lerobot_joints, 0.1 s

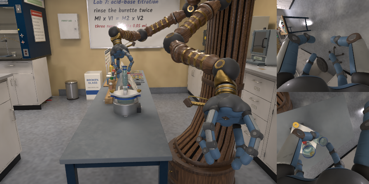R joints 16 62 -79 82 86 -74 38, 658 178 304, -19 52 -84, 94 35 0, 37, tips 0 -28 178, 137 0 165, 0 28 179, -137 0 165. L joints 24 58 89 77 -21 -48 -2, 440 1034 218, 30 68 -67, 54 -70 -46, 70, tips 0 45 179, 45 0 179, 0 -45 179, -45 0 179. Torso joints 481. Base. Camera 707 1437 522, -11 -95 -28, -99 11 -1
{"right_j1.pos": 16.3, "right_j2.pos": 62.4, "right_j3.pos": -78.6, "right_j4.pos": 81.8, "right_j5.pos": 86.5, "right_j6.pos": -74.3, "right_j7.pos": 38.3, "right_grip.pos": 19, "right_thumb_x.pos": 0.0, "right_thumb_y.pos": -28.3, "right_thumb_z.pos": 178.5, "right_index_x.pos": 136.9, "right_index_y.pos": 0.2, "right_index_z.pos": 165.2, "right_middle_x.pos": 0.2, "right_middle_y.pos": 28.2, "right_middle_z.pos": 178.9, "right_ring_x.pos": -136.7, "right_ring_y.pos": -0.1, "right_ring_z.pos": 165.2, "left_j1.pos": 24.4, "left_j2.pos": 57.6, "left_j3.pos": 89.5, "left_j4.pos": 77.0, "left_j5.pos": -21.0, "left_j6.pos": -48.4, "left_j7.pos": -2.2, "left_grip.pos": 36, "left_thumb_x.pos": 0.0, "left_thumb_y.pos": 44.7, "left_thumb_z.pos": 178.8, "left_index_x.pos": 44.6, "left_index_y.pos": -0.1, "left_index_z.pos": 178.7, "left_middle_x.pos": -0.1, "left_middle_y.pos": -44.9, "left_middle_z.pos": 179.0, "left_ring_x.pos": -44.6, "left_ring_y.pos": -0.2, "left_ring_z.pos": 179.0, "t1.pos": 481.3, "forward.pos": 0.0, "left.pos": 0.0, "turn_left.pos": 0.0}

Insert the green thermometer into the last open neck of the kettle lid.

{"right_j1.pos": 16.3, "right_j2.pos": 62.4, "right_j3.pos": -78.6, "right_j4.pos": 81.8, "right_j5.pos": 86.5, "right_j6.pos": -74.3, "right_j7.pos": 38.3, "right_grip.pos": 19, "right_thumb_x.pos": 0.0, "right_thumb_y.pos": -28.5, "right_thumb_z.pos": 178.5, "right_index_x.pos": 144.9, "right_index_y.pos": 0.2, "right_index_z.pos": 158.2, "right_middle_x.pos": 0.0, "right_middle_y.pos": 28.5, "right_middle_z.pos": 178.9, "right_ring_x.pos": -144.7, "right_ring_y.pos": -0.1, "right_ring_z.pos": 158.2, "left_j1.pos": 24.4, "left_j2.pos": 57.6, "left_j3.pos": 89.5, "left_j4.pos": 76.9, "left_j5.pos": -21.0, "left_j6.pos": -48.4, "left_j7.pos": -2.2, "left_grip.pos": 36, "left_thumb_x.pos": 0.0, "left_thumb_y.pos": 44.8, "left_thumb_z.pos": 178.8, "left_index_x.pos": 45.2, "left_index_y.pos": -0.1, "left_index_z.pos": 178.7, "left_middle_x.pos": -0.1, "left_middle_y.pos": -45.0, "left_middle_z.pos": 178.9, "left_ring_x.pos": -44.7, "left_ring_y.pos": -0.2, "left_ring_z.pos": 178.9, "t1.pos": 481.3, "forward.pos": -0.1, "left.pos": 0.0, "turn_left.pos": 0.0}
